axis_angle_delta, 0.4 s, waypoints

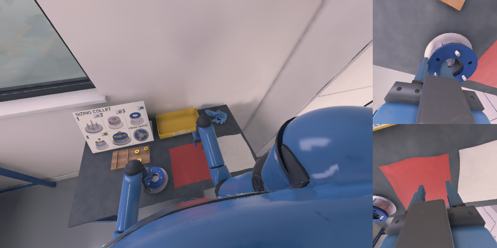R 430 -259 117, 0 1 -100, -15 -99 -1, 54. L 356 110 68, 1 0 -100, 0 -100 0, 34. Base. Camera 98 -28 876, 54 -22 -81, -38 -92 0

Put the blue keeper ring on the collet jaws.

right position: 0.0 0.0 0.0
left position: 0.0 -0.1 0.0; gripper: 4.9
base: 0.0 0.0 0.0
